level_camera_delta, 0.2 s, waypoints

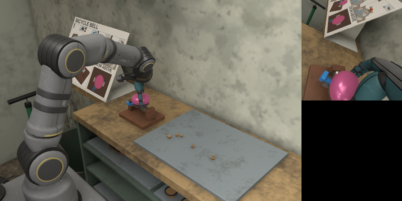R -55 546 1030, 1 100 -1, -6 1 100, 72, tips 12 -3 104, 18 81 105, 3 82 105. Base. Camera 634, -1 48 88, 100 3 0

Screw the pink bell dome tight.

R500499502502434501499t500500500i500500500m500500500 B500500500
